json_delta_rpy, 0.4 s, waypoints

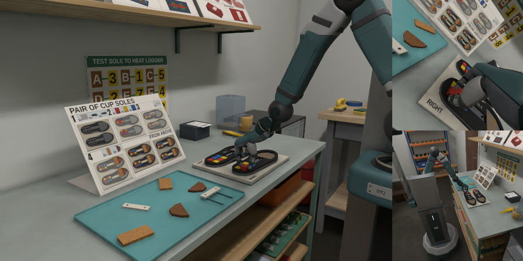R 54 -447 47, -5 -1 -100, 2 -100 0, 8, tips 15 31 124, 15 62 125, 7 45 63. Base. Camera 889 52 422, -73 -64 -25, -66 75 0

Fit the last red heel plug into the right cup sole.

{"arm": {"position": {"x": 0.1, "y": -0.1, "z": 1.8}, "rotation": {"roll": 0.3, "pitch": -0.1, "yaw": -0.2}, "grip": 0.12, "thumb": {"thumb_x": 0.0, "thumb_y": -3.2, "thumb_z": 0.0}, "index": {"index_x": -0.1, "index_y": 3.5, "index_z": 0.0}, "middle": {"middle_x": 0.0, "middle_y": 0.0, "middle_z": -0.1}}, "base": {"forward": 0.2, "left": 0.0, "turn_left": 0.0}}
